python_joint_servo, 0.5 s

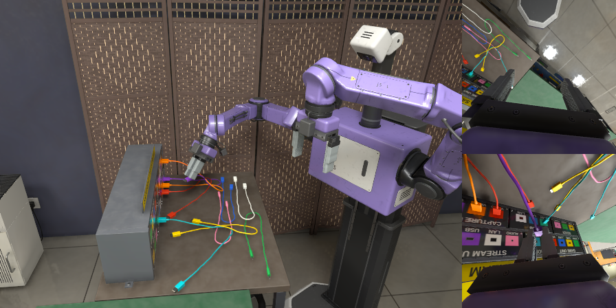R joints 128 97 56 123 -86 -70 42, 510 -397 165, 62 8 -78, -13 99 0, 16. L joints 151 23 65 88 5 -120 97, 417 75 409, 0 0 -100, 0 100 0, 94. Torso joints 751. Camera 1051 575 821, -53 -71 -46, -81 59 1
right.servo_j([2.232, 1.699, 0.982, 2.142, -1.507, -1.221, 0.731])
right.gripper.move(0.016)
left.servo_j([2.630, 0.407, 1.129, 1.540, 0.079, -2.098, 1.685])
left.gripper.move(0.094)
torso.move(0.751)

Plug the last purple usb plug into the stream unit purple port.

right.servo_j([2.227, 1.738, 1.024, 2.039, -1.672, -1.448, 1.228])
right.gripper.move(0.000)
left.servo_j([2.629, 0.408, 1.129, 1.540, 0.078, -2.098, 1.685])
